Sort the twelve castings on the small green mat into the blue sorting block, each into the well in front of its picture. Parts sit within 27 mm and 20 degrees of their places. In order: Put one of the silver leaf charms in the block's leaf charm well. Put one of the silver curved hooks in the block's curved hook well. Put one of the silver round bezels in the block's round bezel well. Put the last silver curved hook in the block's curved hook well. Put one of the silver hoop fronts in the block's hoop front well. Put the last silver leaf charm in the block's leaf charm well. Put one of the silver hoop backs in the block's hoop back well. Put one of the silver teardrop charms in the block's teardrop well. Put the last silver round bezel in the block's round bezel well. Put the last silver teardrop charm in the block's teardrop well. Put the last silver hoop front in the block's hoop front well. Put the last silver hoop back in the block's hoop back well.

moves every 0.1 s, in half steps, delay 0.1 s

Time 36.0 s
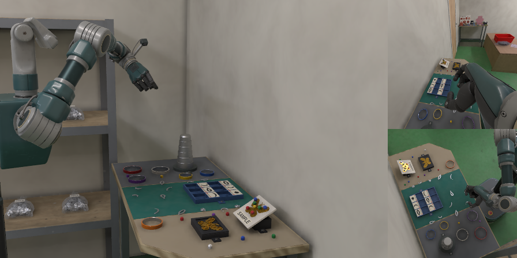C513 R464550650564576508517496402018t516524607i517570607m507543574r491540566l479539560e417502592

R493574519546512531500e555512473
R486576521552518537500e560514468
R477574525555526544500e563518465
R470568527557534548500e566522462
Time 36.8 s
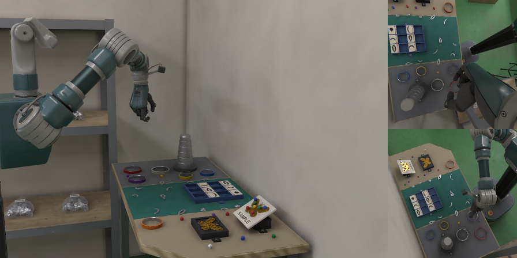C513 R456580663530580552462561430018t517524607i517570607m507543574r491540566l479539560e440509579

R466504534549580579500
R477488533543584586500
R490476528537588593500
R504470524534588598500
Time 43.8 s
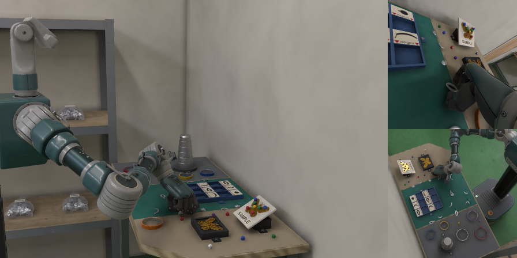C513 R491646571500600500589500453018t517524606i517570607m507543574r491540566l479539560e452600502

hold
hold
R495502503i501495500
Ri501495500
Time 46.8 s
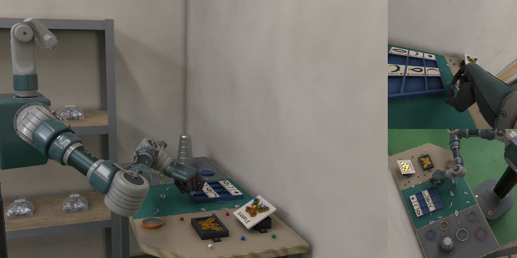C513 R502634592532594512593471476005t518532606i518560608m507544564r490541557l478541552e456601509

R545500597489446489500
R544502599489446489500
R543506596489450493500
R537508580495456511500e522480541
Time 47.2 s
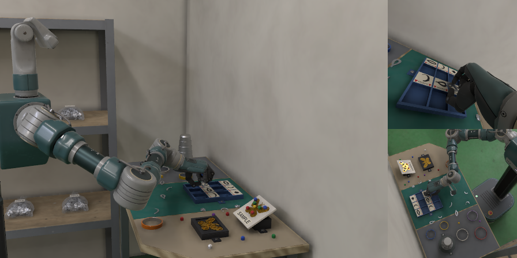C513 R511634612533593517593465513005t518532606i518560608m507544564r490541557l478541552e460600518

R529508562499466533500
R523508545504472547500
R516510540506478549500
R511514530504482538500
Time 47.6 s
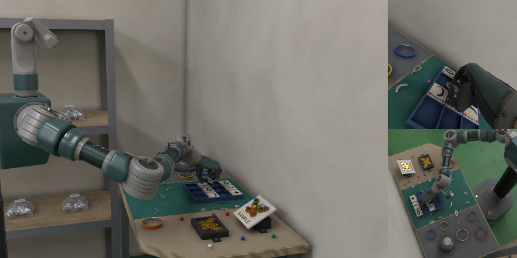C513 R517636624515597520591478536005t518532606i518560608m507545564r490541557l478541552e464596526

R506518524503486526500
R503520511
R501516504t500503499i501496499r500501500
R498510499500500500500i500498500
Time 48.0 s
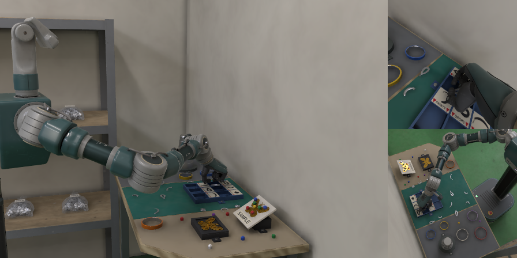C513 R519640630488597523589500546002t518534605i519556606m507544564r490541557l478541552e466595533

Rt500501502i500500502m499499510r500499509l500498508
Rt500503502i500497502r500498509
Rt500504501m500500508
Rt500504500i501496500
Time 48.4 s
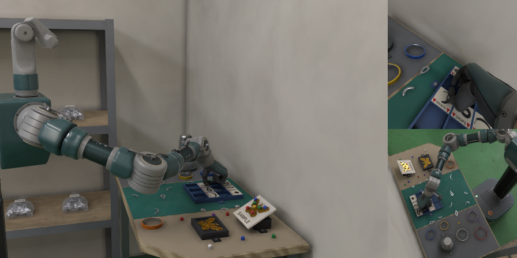C513 R519642630488596523589500546000t518535606i519555607m506543569r490541562l478540556e466595533

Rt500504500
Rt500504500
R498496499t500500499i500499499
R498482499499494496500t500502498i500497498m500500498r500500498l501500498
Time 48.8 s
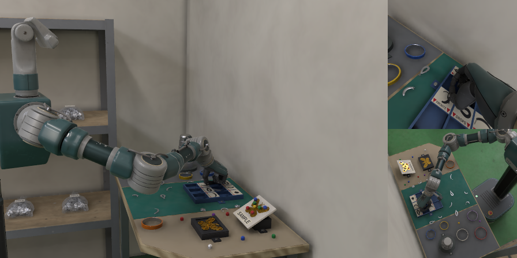C513 R519642630488596523589500546000t518540607i520552608m506544574r490540566l478539560e466595533

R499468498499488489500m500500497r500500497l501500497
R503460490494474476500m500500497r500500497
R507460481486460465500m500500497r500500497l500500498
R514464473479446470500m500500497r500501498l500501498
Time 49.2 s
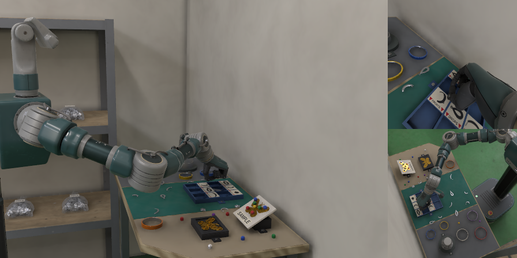C513 R520636629496598519582492557000t517540606i519551608m507544571r490540563l479539557e466593531

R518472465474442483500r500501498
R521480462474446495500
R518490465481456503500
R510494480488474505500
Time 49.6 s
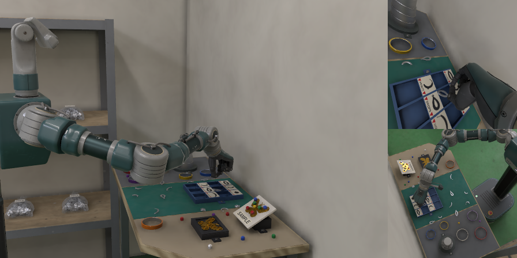C513 R524631621502600503554496584000t517540606i519551608m507544569r490541561l479540555e468587529

hold
Rt500502499
hold
Rt500501499i500499499
Rt501497505i499505507
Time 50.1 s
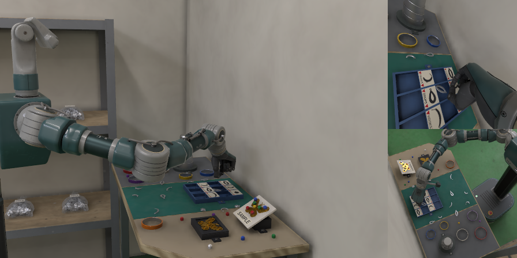C513 R525630619500600500547500588000t517540606i519551608m507544569r490541561l479540555e468585530

Rt499483515i496523517m500500501r500500501
Rt498464518i495544517m500500502r500500502l500499501
Rt498459512i497546507m500500505r500500504l500500502
Rt499467502i500528498r500500504l500500502
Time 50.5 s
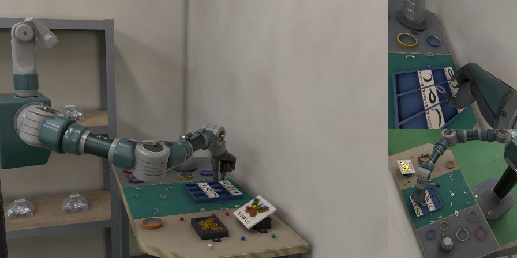C513 R525631619500600500547500588036t516514624i514586627m507544570r490541562l478540556e468585530

Ri501511497r500500502l500500502
Rt500492498r500500501
Rl500500501
hold
Rl501500501
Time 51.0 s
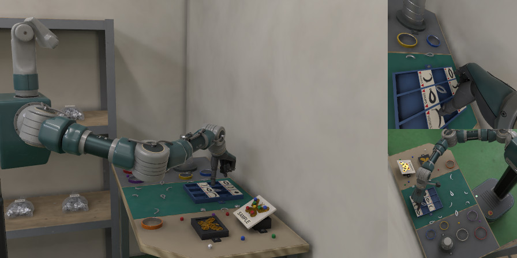C513 R525631619500600500547500588071t516488623i515604624m507544574r490541566l478540559e468585530

Rt499503501i500497501l501499501
R496500499t499508501i500491501
R496502499t500511501i500488501
R496504499t500512501i500489500
Rt500511500i500490500
R498502501t500511500i500490500
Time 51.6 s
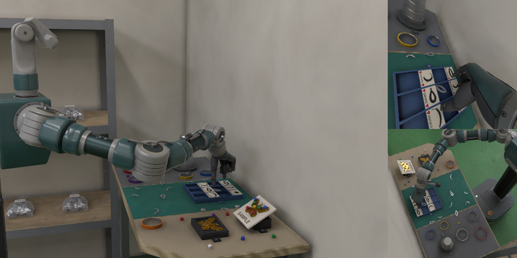C513 R525631619500600500547500588053t515499625i515591626m507544574r490540566l479539560e468586530

R498502501t500510500i500490500
R498504501t500511500i500490500
Rt500510500i500488500
R496502499t500509500i500488500
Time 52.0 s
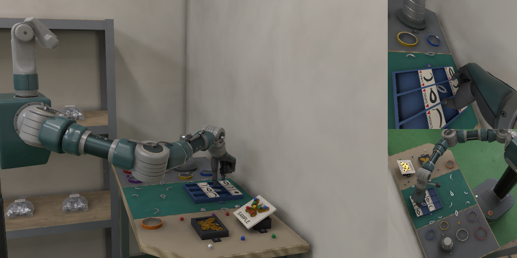C513 R525632619500600500547500588034t515512625i515578626m507544574r490540566l479539560e468586530

R496502501t500509500i500493500
R498504501t500503500
R498504501t500509498i501488497m500500499r500500499l500500499
Rt500502500i500499500m500500501r500500501l500500501
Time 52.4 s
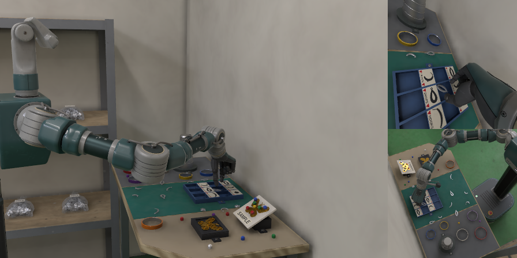C513 R525632619500600500547500588018t515522625i515568626m507544574r490540566l479539560e468586530

R496502499t500505499i500496499m499500500r499500500l500501500
Rt500501501i499505501m500500501r500500501l500500501
R498502501t500501500
R498502501
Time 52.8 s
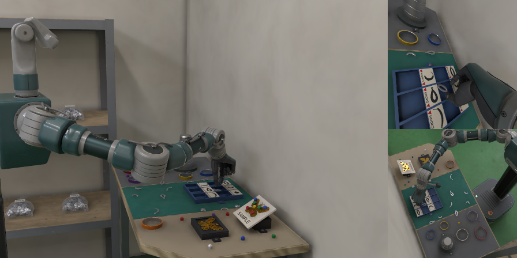C513 R525634619500600500547500588011t515527624i515563625m506544574r490540566l479539560e468587530

R498504501
Ri500501500
R498502501
hold
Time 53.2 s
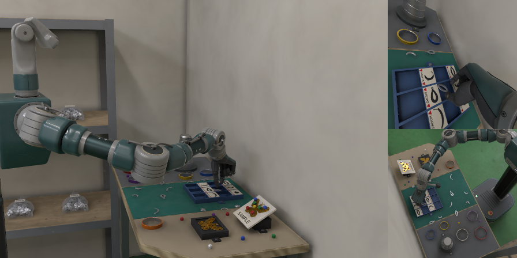C513 R525634619500600500547500588012t515527624i515566625m507544574r490540566l479539560e468587530

hold
hold
R494502498503500497500t500502500i500498500
R493506496507500496500t500506499i501493499m500500499r500500499l500500499
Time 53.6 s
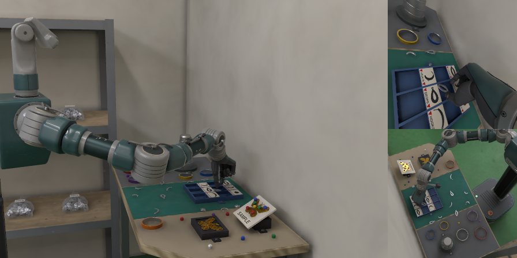C513 R525635619500600500547500588013t515527624i515566625m507544574r490540566l479539560e468587530

R493510496t500501500i500498500m499500500
R496512499t501506499i501494499m499500499
R496512501t500499501i500502501m500500501
R498512501
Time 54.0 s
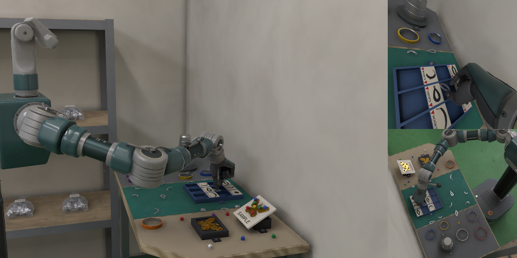C513 R525637619502600503547497588005t516532624i516560625m506544574r490540566l478539559e467589528

R498510499
R498510499i499501500
R496508501t500499500
R496506501
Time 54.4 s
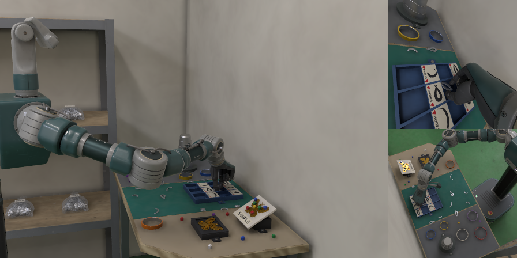C513 R525639619502600503547497588009t515530625i516564626m506544575r490540566l478539559e467590528

R496506501
hold
hold
Rt500505500i501494500
hold
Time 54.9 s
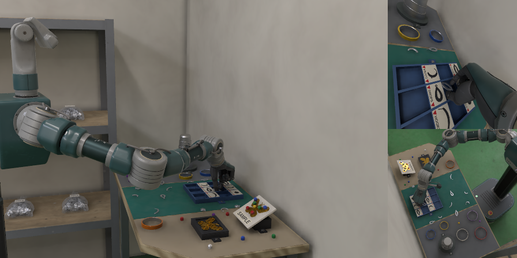C513 R525640619502600503547496588009t515530624i515564626m507544575r490540566l478539559e467590528

Rt500506500i501493500
Rt501506500i501493500
Rt501506500i501493500
Rt500507499i500497499
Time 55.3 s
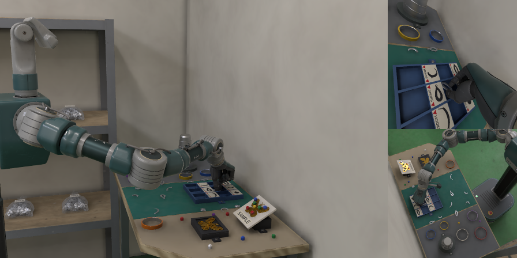C513 R525640619502600503547497588002t515533625i516557626m507544575r490540566l478539559e467590528

hold
Rt501506498i501494498m500500499
Rt501508497i502491497m500500497r500500497l501501498
hold
